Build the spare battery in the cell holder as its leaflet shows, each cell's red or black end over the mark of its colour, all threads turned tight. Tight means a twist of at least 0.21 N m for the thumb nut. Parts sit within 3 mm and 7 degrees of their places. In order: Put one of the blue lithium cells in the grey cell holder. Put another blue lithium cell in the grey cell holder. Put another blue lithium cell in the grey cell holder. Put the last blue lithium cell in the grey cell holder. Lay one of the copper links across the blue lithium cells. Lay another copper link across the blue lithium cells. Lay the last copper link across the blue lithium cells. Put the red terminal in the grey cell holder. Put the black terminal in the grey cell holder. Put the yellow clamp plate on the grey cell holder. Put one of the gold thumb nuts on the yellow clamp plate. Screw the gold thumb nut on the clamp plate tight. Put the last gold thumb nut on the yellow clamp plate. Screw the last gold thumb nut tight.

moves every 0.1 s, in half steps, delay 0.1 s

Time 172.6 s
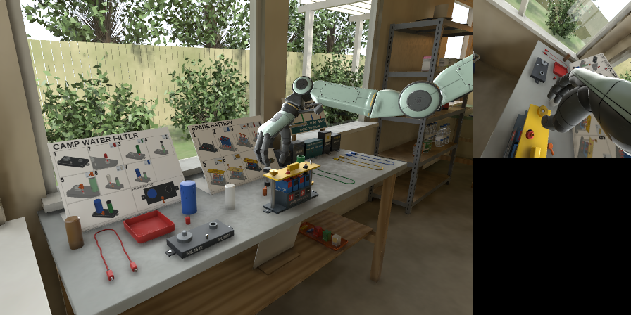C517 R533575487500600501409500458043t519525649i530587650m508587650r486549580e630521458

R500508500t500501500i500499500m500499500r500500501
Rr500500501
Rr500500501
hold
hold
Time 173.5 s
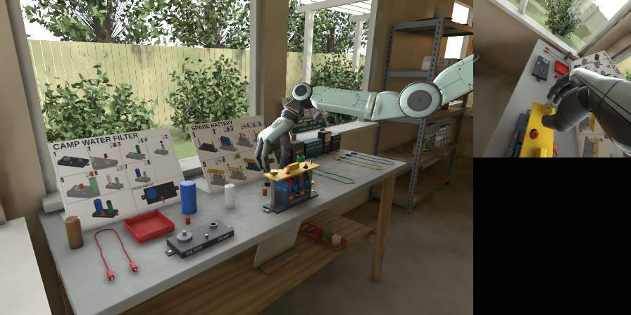C517 R533580487500600500409500459040t520527649i530586650m508585650r486548580e630521458

R491514479497500506500
R477502459497500508500
R469498460
R461500475500500502500
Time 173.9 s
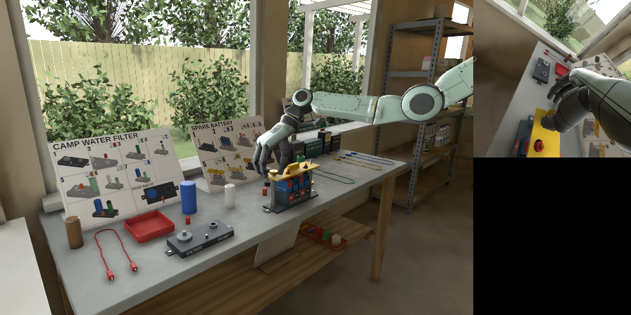C517 R529583481497600498409496459046t520521649i530586650m508585650r486548580e630523455

R458500499t499507499
R462498517t496508499
R477498535t493507499
R496498546t492502499
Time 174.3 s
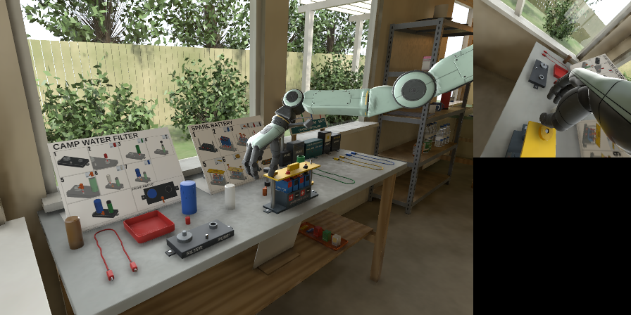C517 R521583482497600498409496459035t523532648i530586650m508585650r486548580e622510458

R517500542t493498500
R532502530t495493501
R539504511t497491501
R539504491t500490502
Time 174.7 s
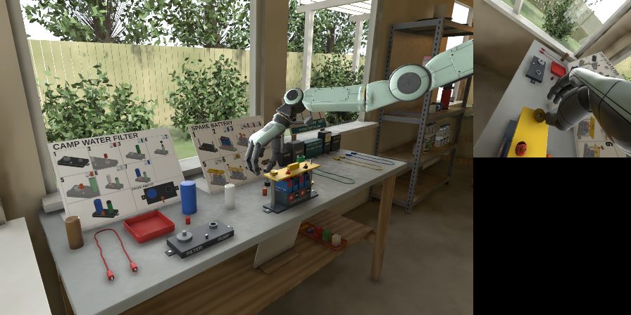C517 R525583489496600499409496459033t515534647i530586650m508585650r486548580e623510461

R530502474t503491501
R513502461t506495501
R493502459t508499501
R474502464t508504500
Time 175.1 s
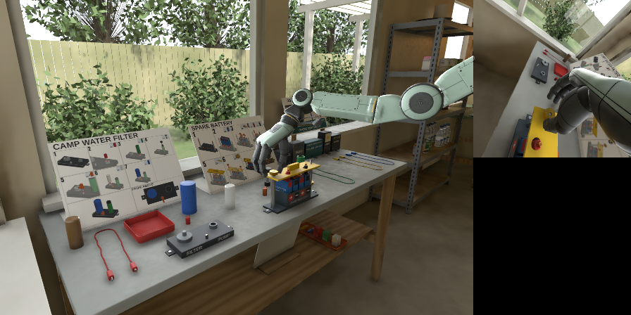C517 R530583483496600499409496459048t514518649i530586650m508585650r486548580e630523456

R462500483t506508500
R461500505t502511499
R469498524t498511499
R485498538t495508499
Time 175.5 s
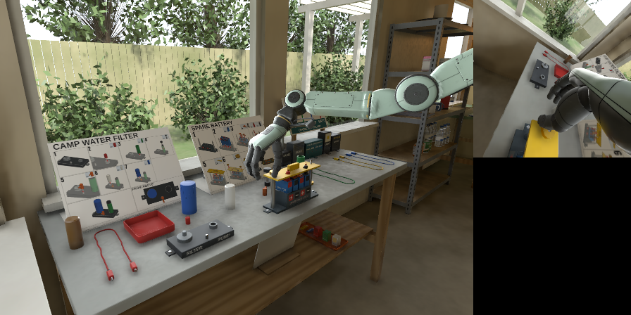C517 R522583481497600498409496459038t528528649i530586650m508585650r486548580e623513457

R500498546t493503500
R519500539t491498500
R535502527t491492501
R530504514t494489502
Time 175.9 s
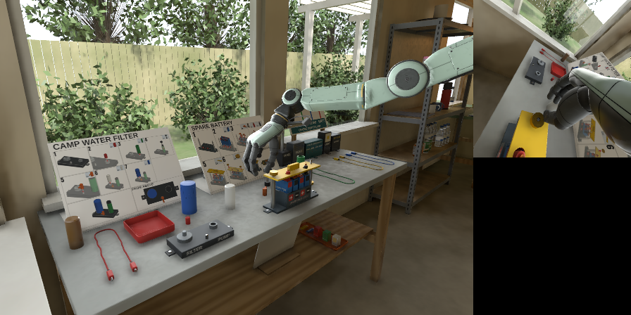C517 R524583488496600499409495459028t517538646i530586650m508585650r486548580e624511461

R516504504t499486502
Rt501489502
Rt503493501
Rt503499500
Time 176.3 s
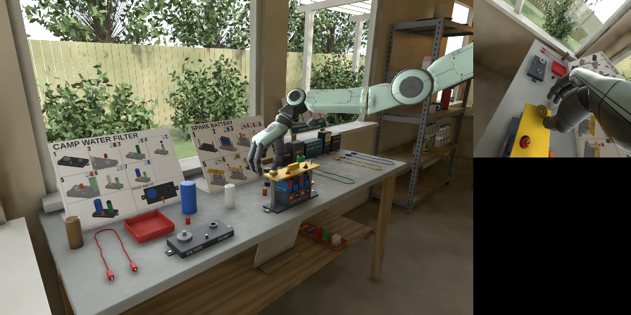C517 R526583489496600498409496459044t516523649i530586650m508585650r486548580e625513461

Rt503503500
Rt503504500
R511500493t503504500
R525500481t503504499
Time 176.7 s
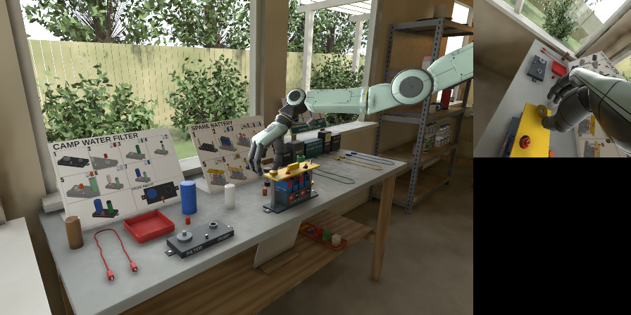C517 R526583489496600499409496459042t518524649i530586650m508585650r486548580e625513461

R522500469t503504499
R508500457
R487500458t505506500
R468502470t504509499
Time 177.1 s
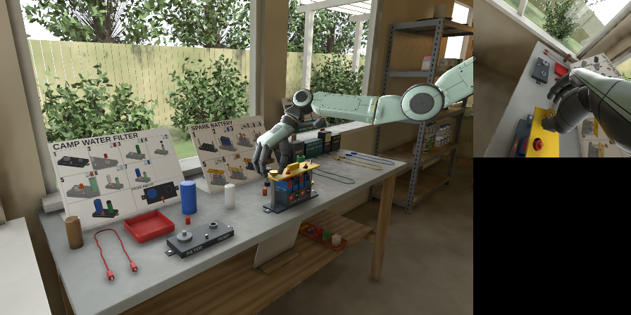C517 R529583481496600499409496459045t520521649i530586650m508585650r486548580e630523455

R459500491t502510499
R462500511t498509499
R472498527t496505499
R489498537t494501500
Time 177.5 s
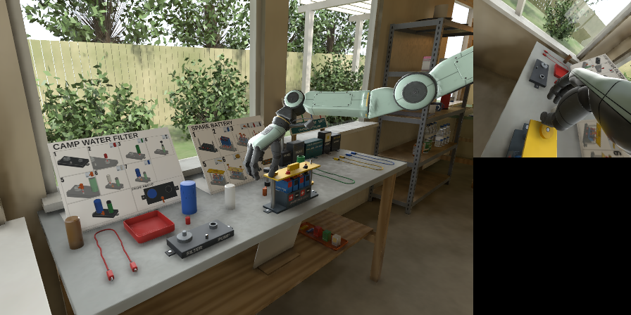C517 R522584481497600498409496459034t525532648i530586650m508585650r486548580e624516456

R505498541t494498500
R522500533t494494501
R532502520t496491501
R536506505t498489502
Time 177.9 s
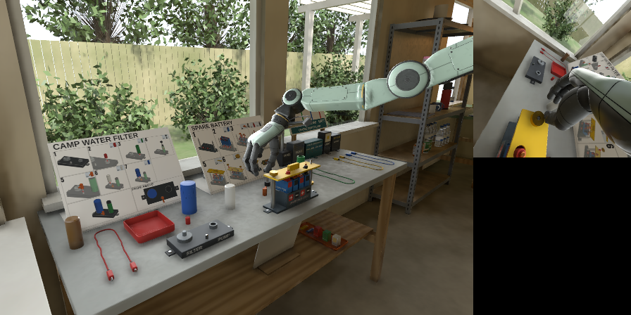C517 R524583488496600499409496459030t517537647i530586650m508585650r486548580e622508461

R536504484t501488502
R528504469t504490502
R510504457t507495501
R487502458t507500501
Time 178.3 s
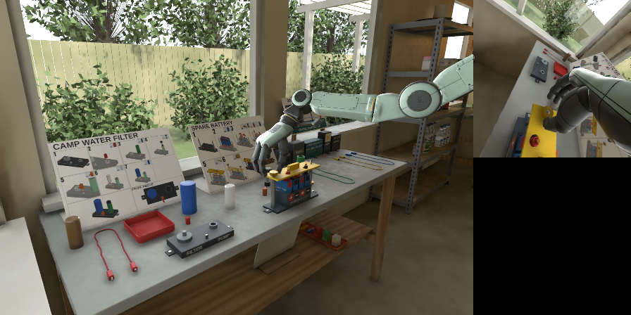C517 R530583485496600499409495459045t516521649i530586650m508585650r486548580e630521457

R468502470t505504500
R476500483t503507500
R511500491t499510499
R535500509t497509499
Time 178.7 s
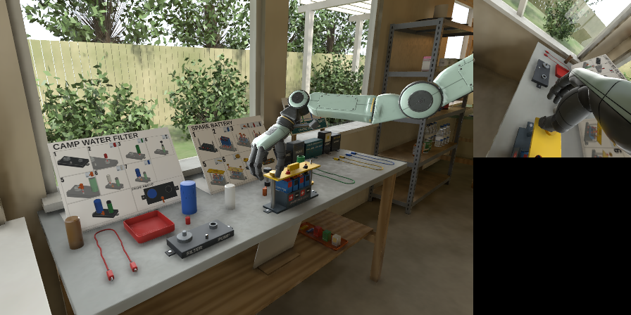C517 R527584479496600499409496459045t523521650i530586650m508585650r486548580e628521454

R536500533
R523500543500500498500t498501500
R508502535501500494500
R497502520503500492500t499499500
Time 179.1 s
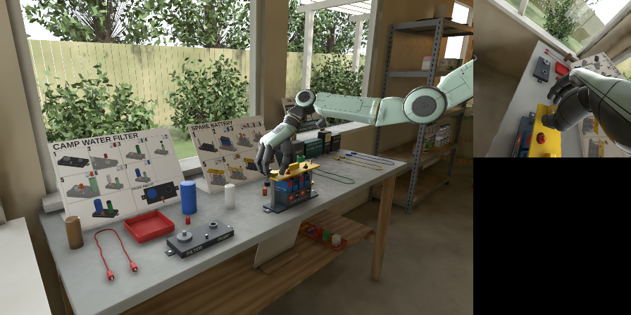C517 R533584485497600499409497459039t520527649i530586650m508585650r486548580e632525456

R499500508
hold
R502500500
hold
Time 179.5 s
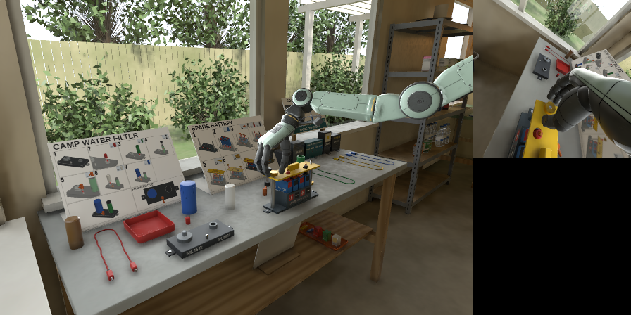C517 R533584487500600500409500459040t520527649i530586650m508585650r486548580e630522458

hold
hold
hold
hold
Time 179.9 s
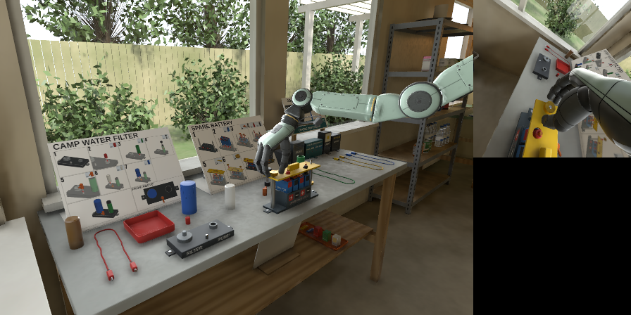C517 R533584487500600500409500459040t520527649i530586650m508585650r486548580e630522458

R502500498
hold
hold
hold
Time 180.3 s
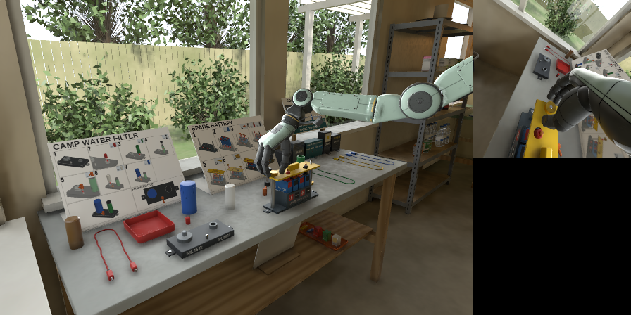C517 R533584487500600500409500459040t520527649i530586650m508585650r486548580e631522457

hold
Rt500502500i500498500m500498500
R498500500t500506500i500495500m500495500
Ri500495500
Rt500505500i500495500m500495500
Rt500505500i500495500m500495500
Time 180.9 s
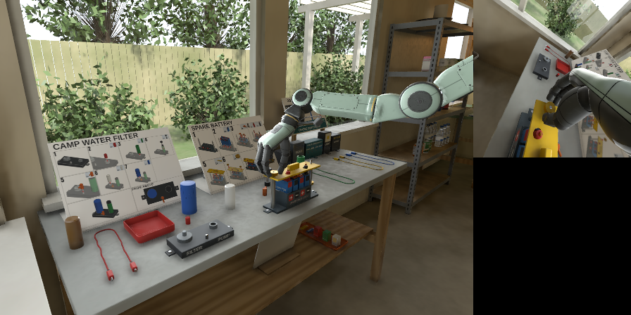C517 R533584487500600500409500459029t520532649i530580650m508580650r486548580e630522457

Rt500501500i500495500m500495500
Rt500499500i500495500m500495500
R500500500i500497500m500495500
Rt501513497i500495498m500496498r500500498
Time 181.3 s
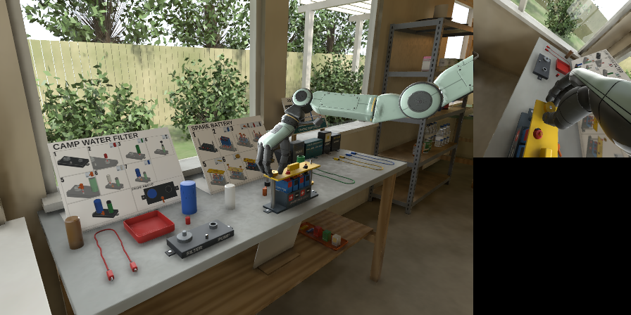C517 R533584487500600500409500459024t520532649i530576650m508575650r486548580e630522457

Rt502525493i499491497m500492496r500500496
R502500500500504500500t503533488i498487495m499488493
R500498500500524500500t503530489i498486495r500500496
R500498500500544500500t504530489i498485495m499486494r500500497
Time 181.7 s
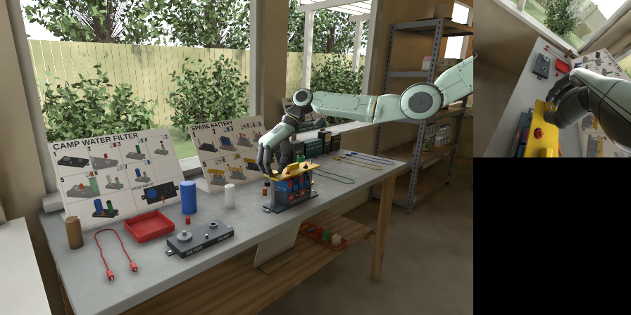C517 R533584487500600500407500463020t519536648i531575650m507575649r486549576e631523457

R498498498500554500500r500500497
R498498498500558500500r500501497
R500498500500562500500
R500498500502558500500r500501497
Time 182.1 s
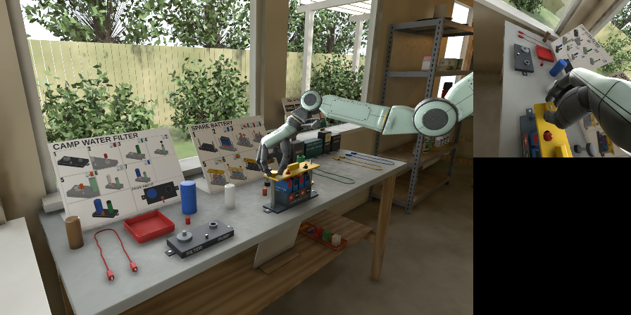C517 R533584487500600499401500510019t519536648i531575650m507574649r486549572e638535447

R498498500502546500500
R498498500500538500500r500501497
R500498500500536500500
R500498500502534500500
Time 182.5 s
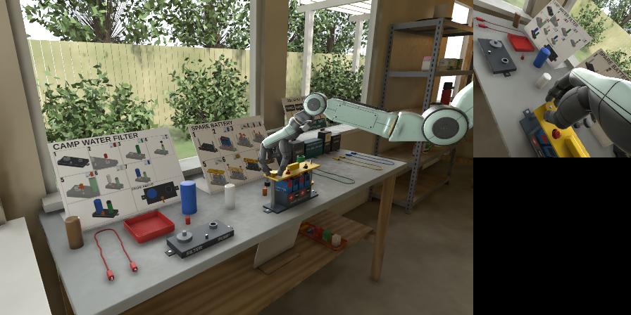C517 R533584487500600499408500539019t519536648i531575650m507574649r486550569e639537443

R498498500502534500500
R498498500500534500500r500501499
R500498500500534500500
R500498500500534498500
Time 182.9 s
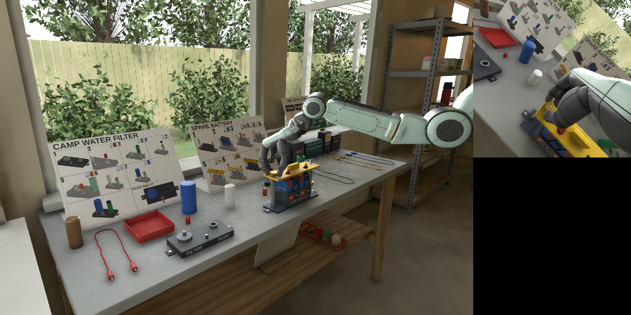C517 R533584487499600499421500562019t519536648i531575650m507574649r486551567e639538439

R500498500500534498500
R500498500502534500500
R500498500502534500500
R500498500500534498500
